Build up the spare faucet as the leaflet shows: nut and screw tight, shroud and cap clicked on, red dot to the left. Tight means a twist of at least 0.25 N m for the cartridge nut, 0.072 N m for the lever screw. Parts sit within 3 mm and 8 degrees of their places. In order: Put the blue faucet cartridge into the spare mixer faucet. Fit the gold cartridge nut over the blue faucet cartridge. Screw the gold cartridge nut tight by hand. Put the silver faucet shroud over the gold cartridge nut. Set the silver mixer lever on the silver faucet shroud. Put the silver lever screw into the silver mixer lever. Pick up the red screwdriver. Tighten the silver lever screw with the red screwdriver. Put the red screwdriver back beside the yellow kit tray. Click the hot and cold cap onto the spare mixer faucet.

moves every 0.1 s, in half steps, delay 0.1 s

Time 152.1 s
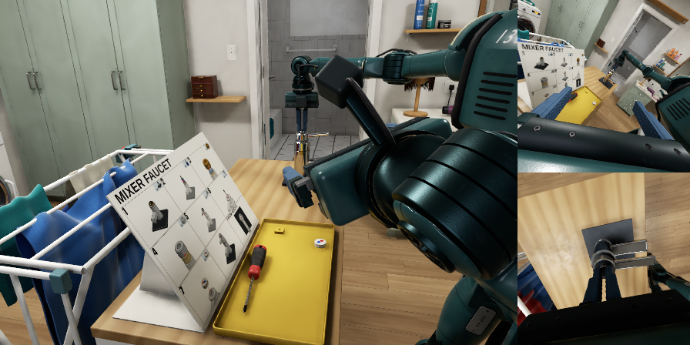C521 R537581559500600500597500477013e602527523 L524533346490519598592466517110e584574289

hold
hold
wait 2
R501478494502498501500 L491514520495504502488
R497456485501490503508 L482530542491506504474
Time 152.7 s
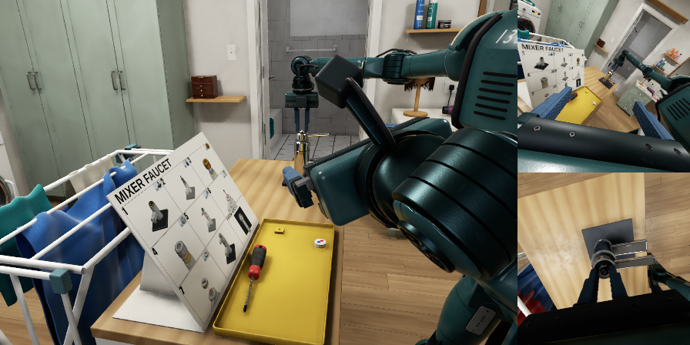C521 R537580559500600500597500477020e603527523 L524534346490520598593466516110e583574289

R489456469503470511500 L477538551487506507500
R484466450507448517513 L478542554487508507473
R483470439509438521500 L477546556487508507500
R481468430507434524507 L475548555487508507477
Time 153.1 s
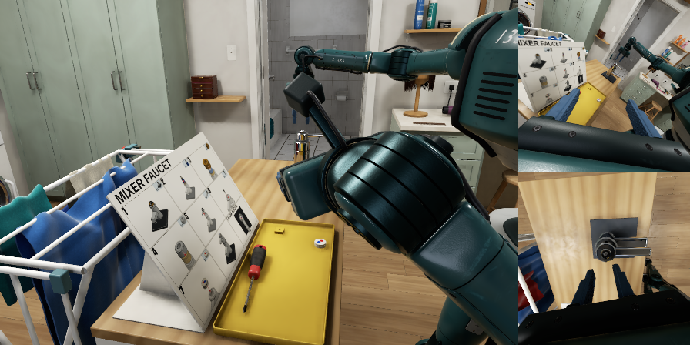C521 R534570549488599503599512513035e611525526 L518544360496529596595472513071e577574290

R478470427507432524500 L475552555487508507500
R478470427508432523508 L475554555487506507480
R478470422506432522500 L475556555487506507500e470508527
R480470416505434523507 L475558555485508506486e468510533
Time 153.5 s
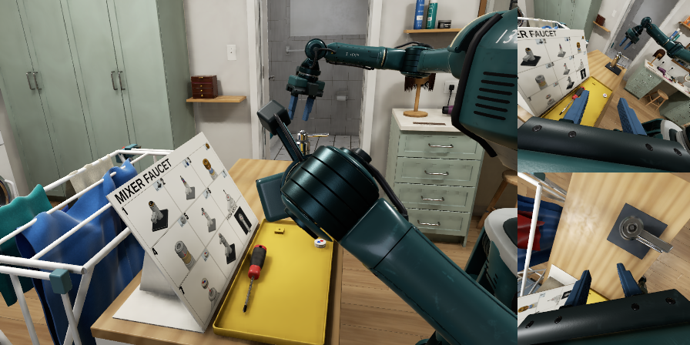C521 R530564534472596500580524556050e619523527 L514554371499537593597478510043e570574295

R478472411507434524500 L474564556485508508500
R477472408507432524500 L472570560484510509500
R478476411506432522500 L470578563479512509500
R480478419506434522500 L468586567475514512500
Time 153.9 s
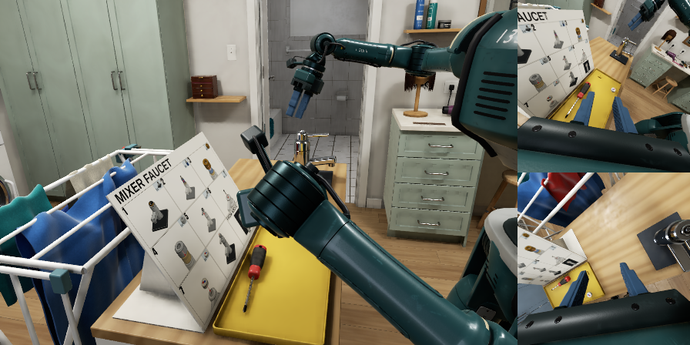C521 R525558514459590487536529589057e620523527 L508569384504548587599484504033e562575303

R483480427507434524500 L468592567477514513500
R487482432507432524503 L469594565477514513500e465506561
R487484427507432524500 L470596563475514512500e465504565
R486484426508432523500 L469596561476512510500e466498566
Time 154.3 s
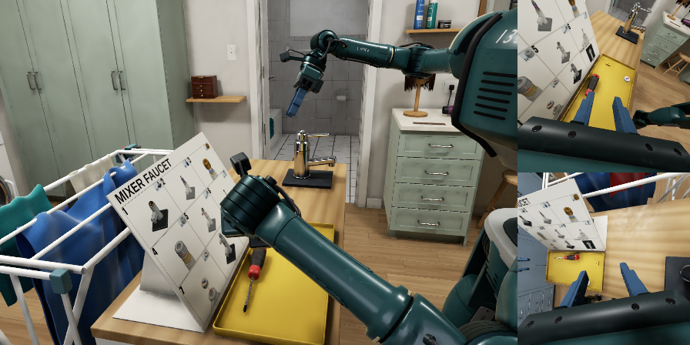C521 R521553495455583467475524594060e617525526 L501592401510565575600494493033e553576316

R487484427508432523500 L470588554481512510500e471496562
R488484425507434524500 L476578548483510511500
R490486426506436522500e456512490 L484558534486506508500
R491488429507440520500e452508488 L489536521491504504500
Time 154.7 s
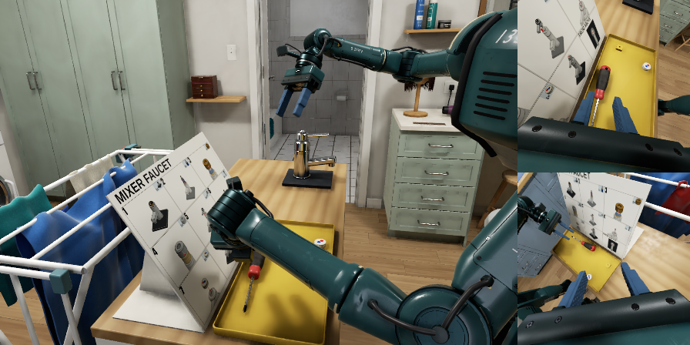C521 R518550480460579452434512574060e608528524 L496608411511575566599499485033e548575328

R493488442507452517500 L494518511
R494492460503466511500 L498508504
R497496480501482507500
hold
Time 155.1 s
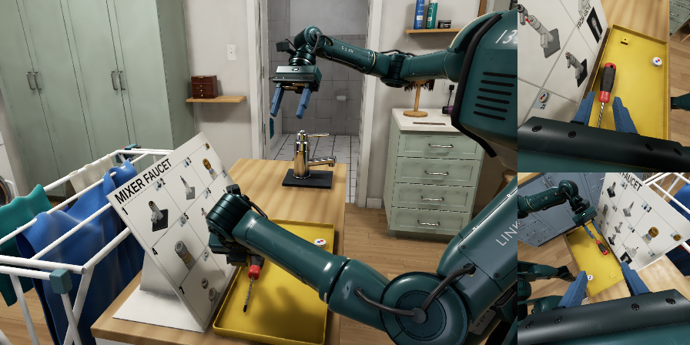C521 R516548469469577444413501549060e601529522 L495611413511576564599500484033e547575330

R502500501500500500500
hold
hold
hold
L506524515500502500500
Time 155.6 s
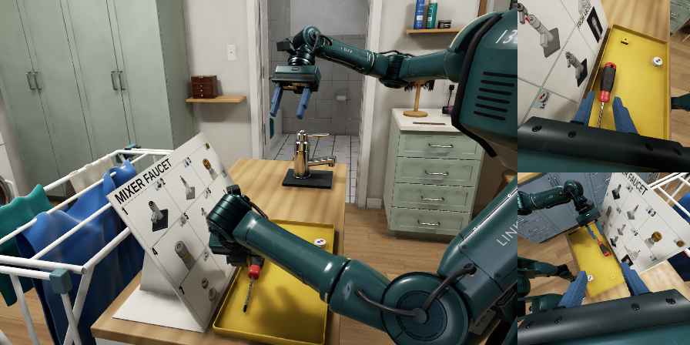C521 R517548469469577444412500548060e601529522 L495611413510576564599500484033e547575330

L512546527499504502500
L514548528
L511542522500502500500
L506536515
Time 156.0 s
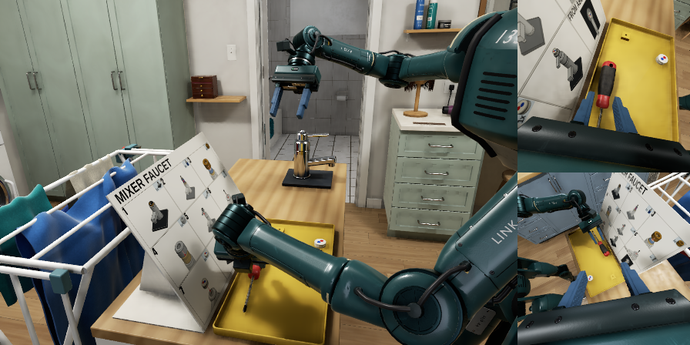C521 R517548469469577444412500548060e601529522 L497620418511577563598500482033e548576335

L502528508
L501516503
hold
L500500500
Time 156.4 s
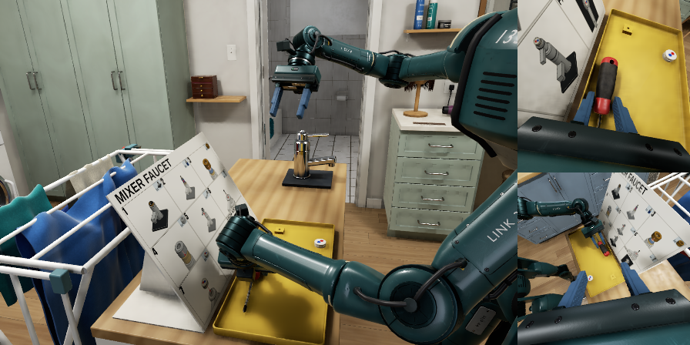C521 R517548469469577444412500548060e601529522 L498625419512577563598500482033e549577336

hold
L500500500500500500466
hold
hold
hold
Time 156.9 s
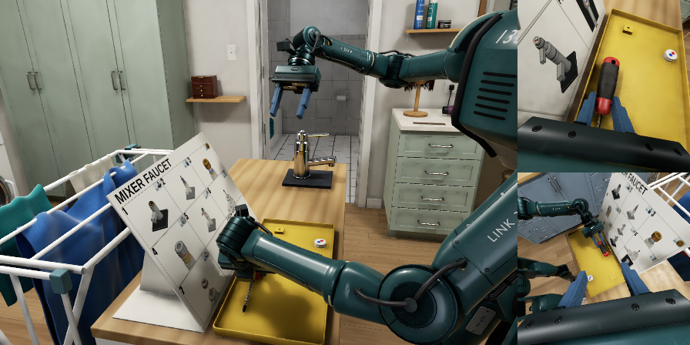C521 R517548469469577444412500548060e601529522 L498625419512577563598500482027e549577336

hold
hold
L502474501
L502446505503500499500
L504424518514506496500e492494502
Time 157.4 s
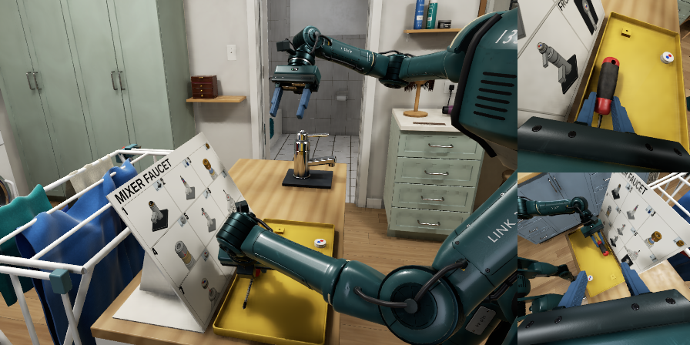C521 R517548469469577444412500548060e601529522 L498619420512576564598500482027e548576335

L510412533528512490500e491494516
L513402551543518484500e489490528
R498502499 L516398563551520482500e487488545
R490516490 L516402570553522481500e488486560
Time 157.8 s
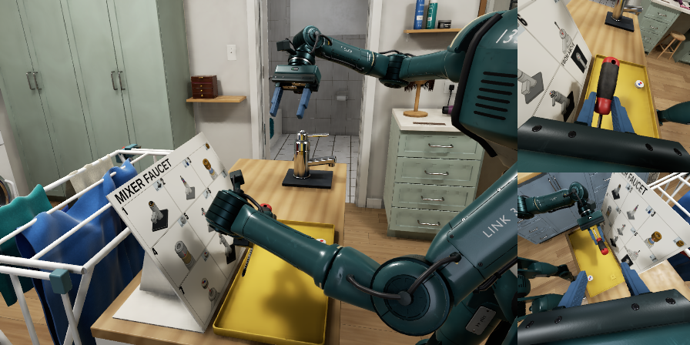C521 R516549469469577444412500548060e601529522 L502595432530548582594497467027e546574341

R481528481 L518406576555522482500
R475534475 L516420570551518482500
R475534475 L515436560543516484500
R484528480 L511458542528512490500
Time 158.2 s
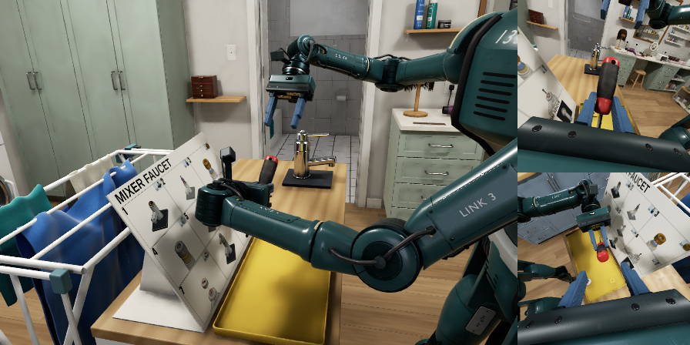C521 R512555464469577444412500548060e596533520 L505580445545515588589499455027e543569356

R489518487 L506476526517506493500
R493510492 L502488513509502496500
L502494505
L501498503
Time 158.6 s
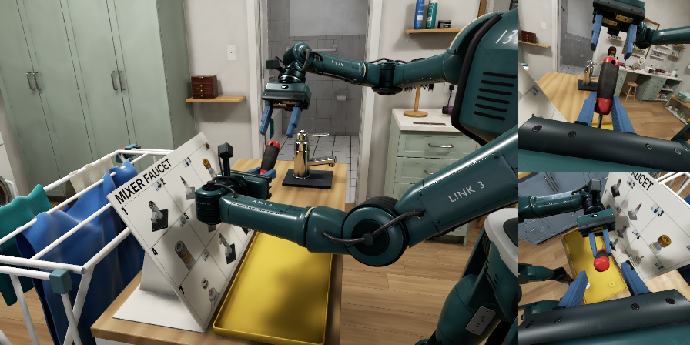C521 R510558462469577444412500548060e594534519 L506576449548506588588500452027e542566361

R500500500 L499500502500500500500
L500500500
hold
hold
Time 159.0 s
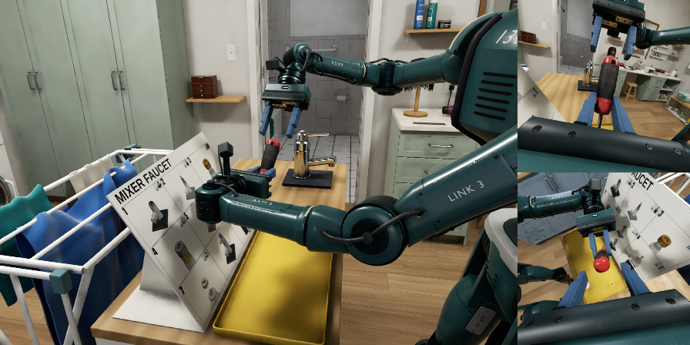C521 R510558462469577444412500548060e594534519 L506577449548506588588500452027e542566361

hold
R494518485
R488536471
R486542467
R487540470
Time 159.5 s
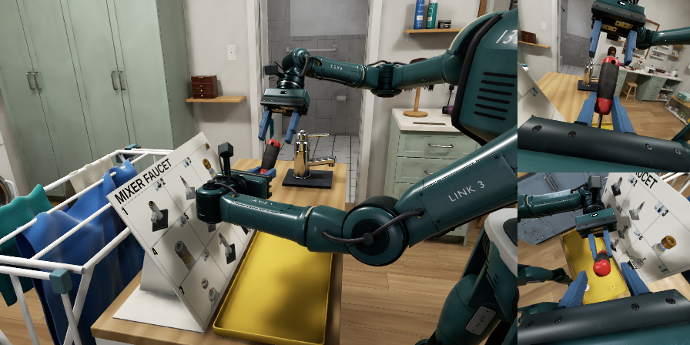C521 R508563458469577444412500548060e592537517 L506577449548506588588500452027e542566361

R488536473
R488532475
R494518485
R498504495
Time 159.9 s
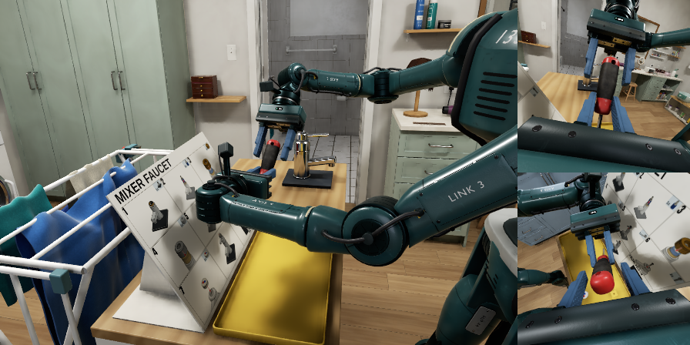C521 R505571452469577444412500548060e589540514 L506577449548506588588500452027e542566361

hold
R499500502500500500460
R499500502500500500460
R500500500500500500460
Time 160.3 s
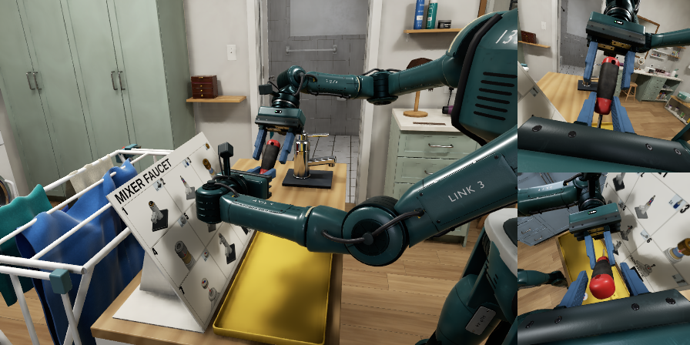C521 R505571452469577444412500548045e589540514 L506577449548506588588500452027e542566361

R500500500500500500460
R500500500500500500460
hold
hold
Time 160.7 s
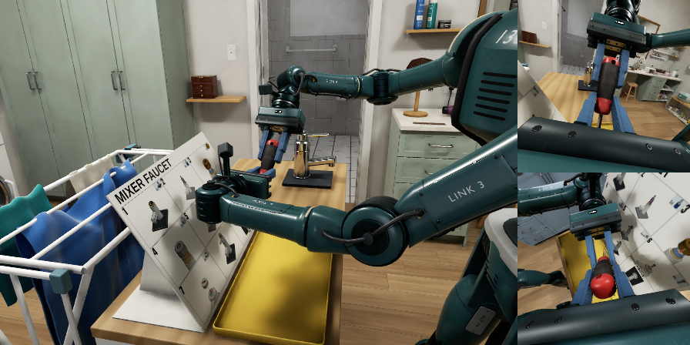C521 R505571452469577444412500548033e589540514 L506577449548506588588500452027e542566361

hold
L502500501502502501529
hold
hold
hold
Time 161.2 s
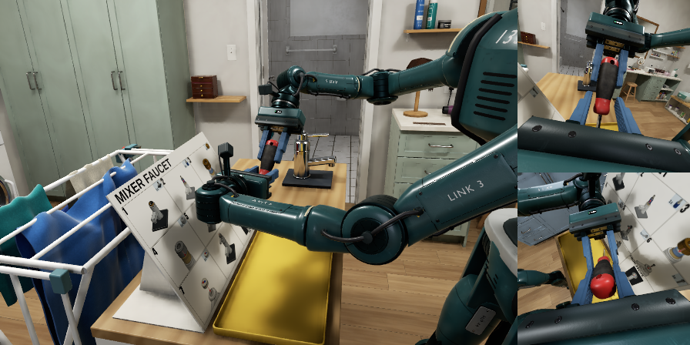C521 R505571452469577444412500548033e589540514 L506577449548505587587500452049e542566361

hold
hold
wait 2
L488498480
R503498504 L479496459
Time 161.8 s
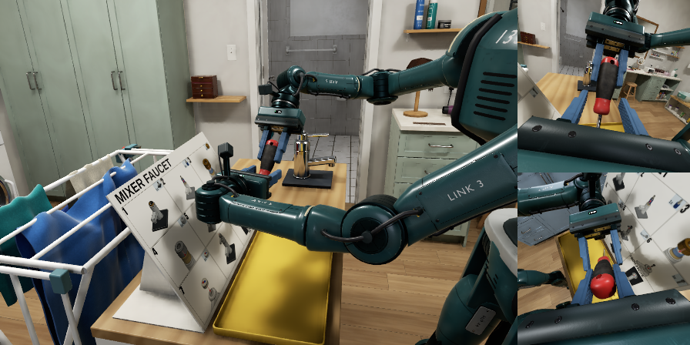C521 R505571452469577444412500548033e589540514 L505576448549505587587500451056e541565360

R508488527504498497500 L472496446
R516478554509496496500 L471496445
R524466581514494496500 L473496453
R529462598517494493500 L481498464
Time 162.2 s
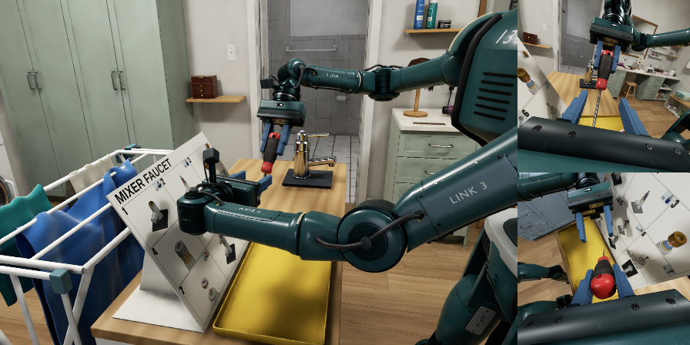C521 R509567463473581448411499546033e592536517 L499576436548505587587500451056e538564355

R531458606520494493500 L490500481
R532460608521492491500 L498500495
R532462608521492491500
R530464608520492493500
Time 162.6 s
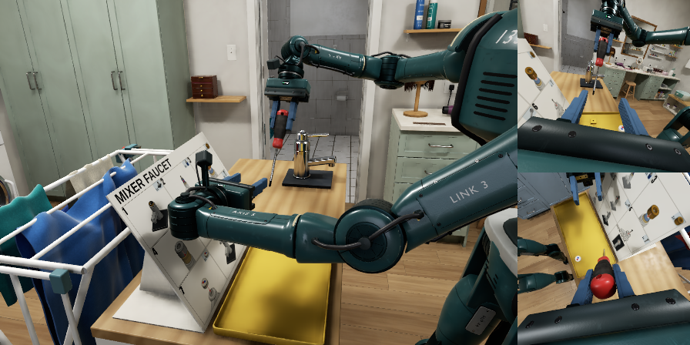C521 R516558487480589460409498541033e597528521 L497576434549505587587500451056e538563353

R532466608520492493500
R533466611521492491500 L500500500
R531468610520492493500
R531470610520494493500
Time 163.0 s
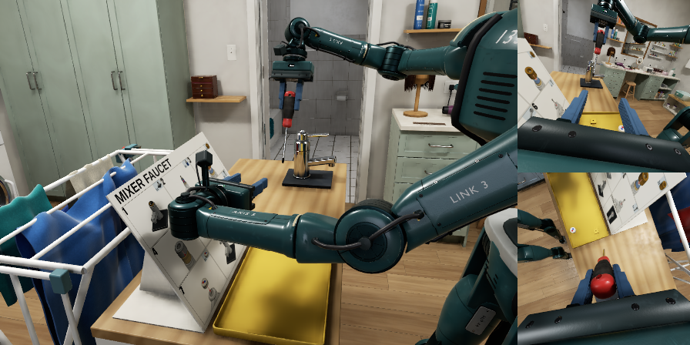C521 R523550511488595473406498535033e600522523 L497576434548505587587500451056e538563353

R532472613520494493500
R532472613520492493500
R530474612520492493500
R529476609521494491500
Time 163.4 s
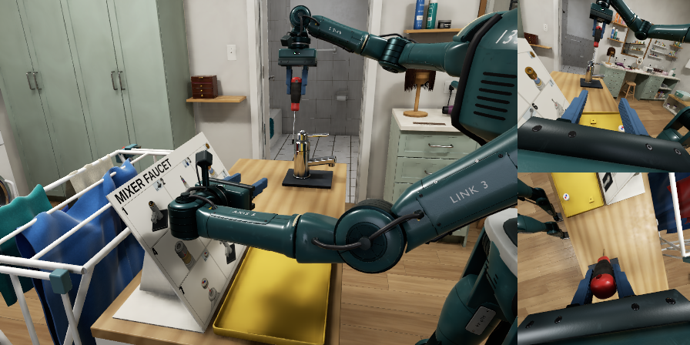C521 R531544537494599486404498529033e600517523 L497576434548505587587500451056e538563353

R529478602520494493500
R525482589517494493500
R517488564512496495500
R509492541508498498500
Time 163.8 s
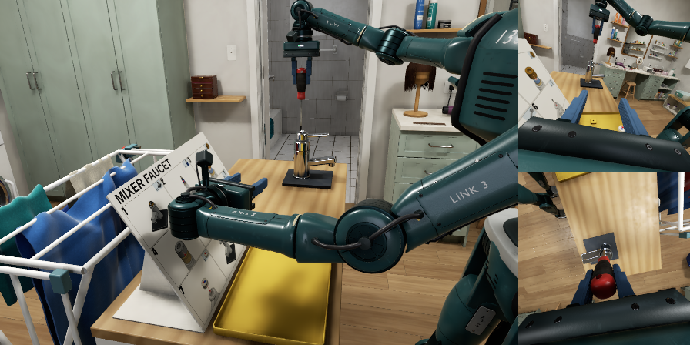C521 R537540556499600497403500526033e597512522 L497576434548505587587500451056e538563353

R504496523505498498500
R501498510
hold
R500500500502500501500
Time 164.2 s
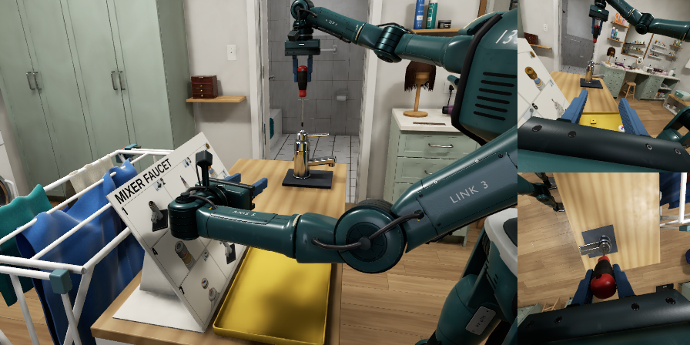C521 R537539559500600500403500525033e596511521 L497576434548505587587500451056e538563353

hold
hold
hold
R499502502
R498506504
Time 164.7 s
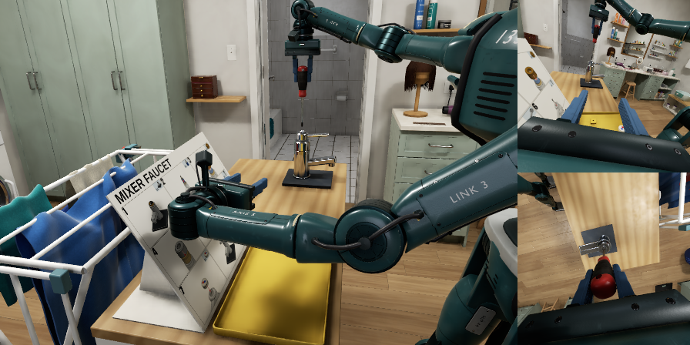C521 R537539559500600500403500525033e596511522 L497576434548505587587500451056e538563353

R500508504
R500508504
R501506503
R500504500
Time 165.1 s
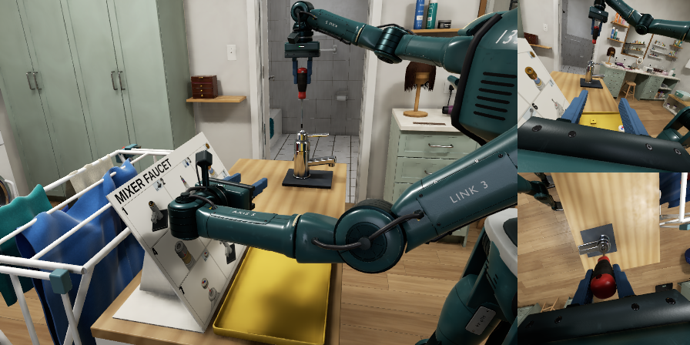C521 R537541560500600500403500525033e596511522 L497576434548505587587500451056e538563353

R500506500
R500510500
R500510500
R500510500
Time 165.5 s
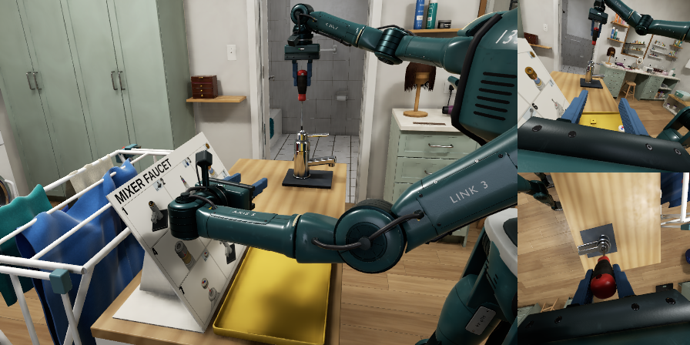C521 R537543560500600500403500525033e597512522 L497576434548505587587500451056e538563353

R500512500
R499500502500500500500
hold
hold
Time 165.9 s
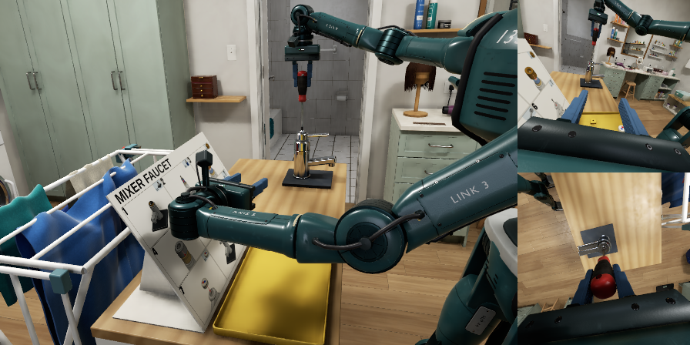C521 R537543560500600499403501525033e596512522 L497576434548505587587500451056e538563353

hold
hold
hold
R499504502502510501500
R500508500502524501500
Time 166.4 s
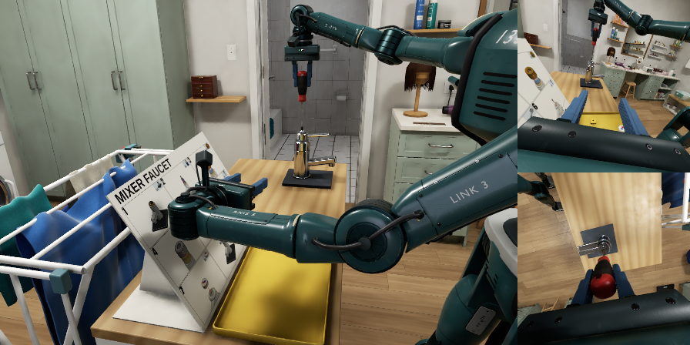C521 R537543560500600500404500528033e596512522 L497576434549505587587500451056e538563353

R499508502502548501500
R499508502500572500500
R498508504501590498500
R499508502503602499500
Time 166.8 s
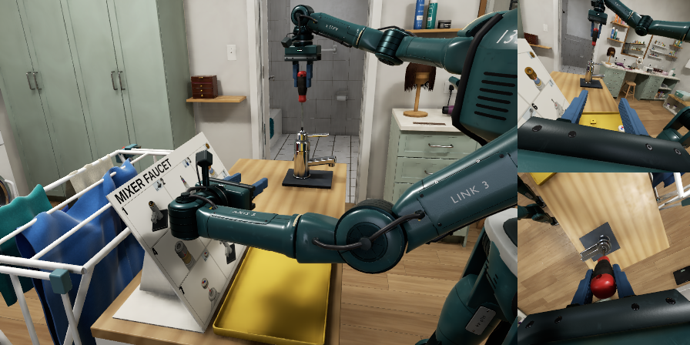C521 R537544560500600500423500564033e596513522 L497575434548505587587500451056e538563353

R499508502503606499500
R498508504502606501500
R498508504500606500500
R498508504503606499500
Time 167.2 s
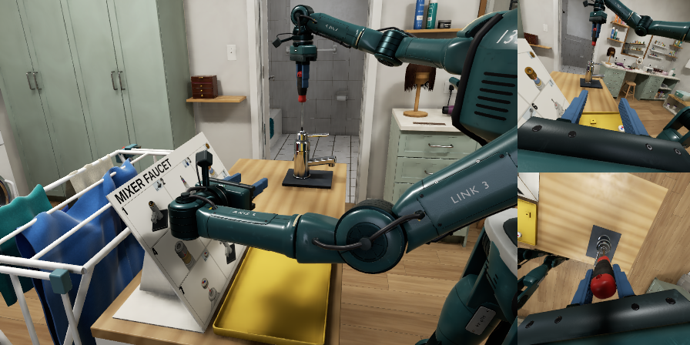C521 R537544560500600500492500600033e596514522 L497575434548505587587500451056e538563353

R499508502503606499500
R501508503503606499500
R500508504501606498500
R500508504501606498500
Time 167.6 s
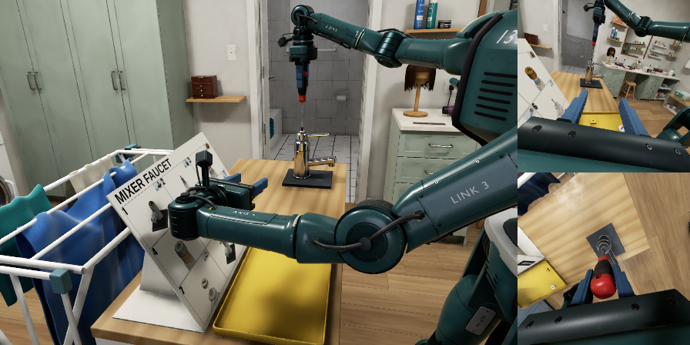C521 R537544559500600500566501575033e596514522 L497575434548505587587500451056e538563353

R499508502502606496500
R499508502502606496500
R501508503501608498500
R501508503501606498500
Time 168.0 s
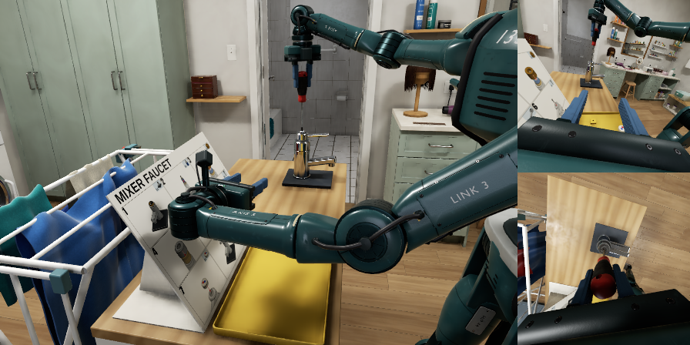C521 R537544560500600500600500503033e595515521 L497576434548505587587500451056e538563353

R501508503501606498500
R501510503502606496500
R501510503501606498500
R501510503501606498500
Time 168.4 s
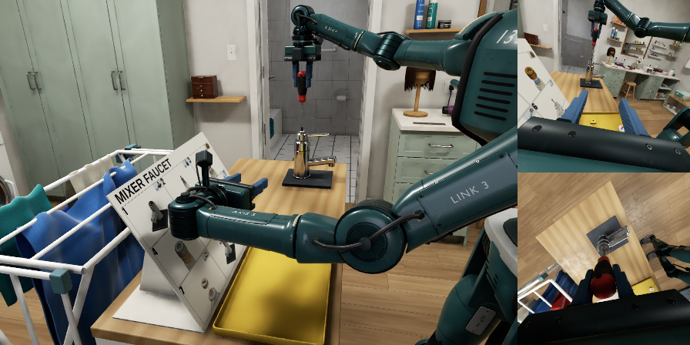C521 R537543560499600500572501430033e595516521 L497575434548505587587500451056e538563353

R501510503499606497500
R499510502499602497500
R500510500499578497500
R500510500501550498500
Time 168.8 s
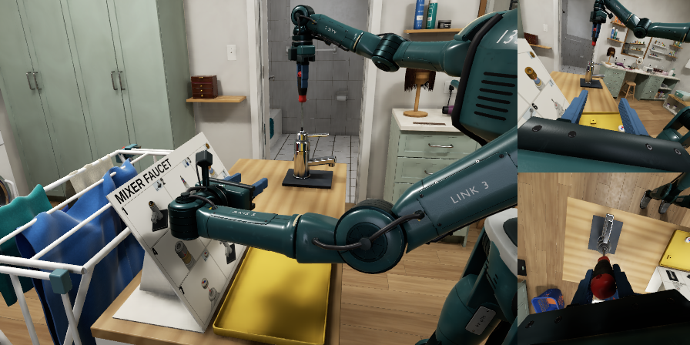C521 R537543560500600501498501400033e594517521 L497576434548505587587500451056e538563353

R502510501498524499500
R501510503498508499500
hold
hold
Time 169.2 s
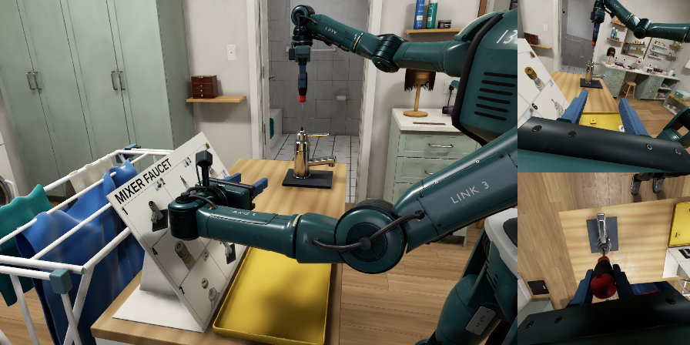C521 R537543560499600500487500401033e594517521 L497575434548505587587500451056e538563353

R500498500
R500488500498492499500
R500488500500454500500
R501492498500414500500
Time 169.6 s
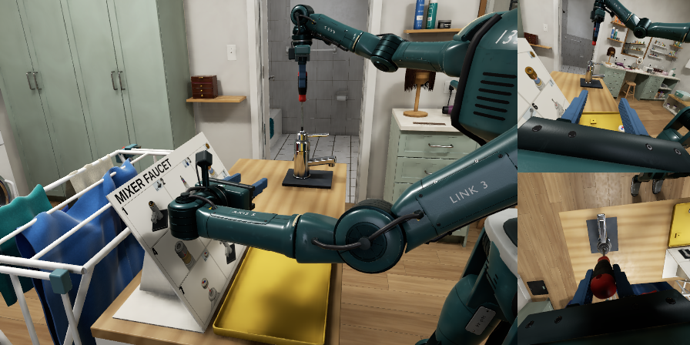C521 R537542560500600500494500400033e594516521 L497576434549505587587500451056e538564353

R500498500500396500500
R499500502499394502500
R500498500499394502500
R500498500499392502500
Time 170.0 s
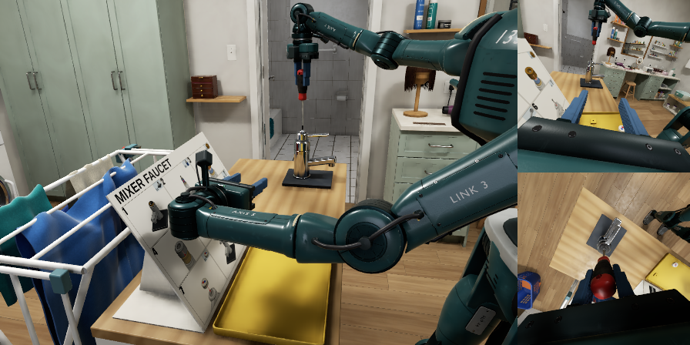C521 R537542560500600500574500433033e594515521 L497576434548505587587500451056e538563353

R500500500499392502500
R500500500500394500500
R500500500500394500500
R500498500499392502500
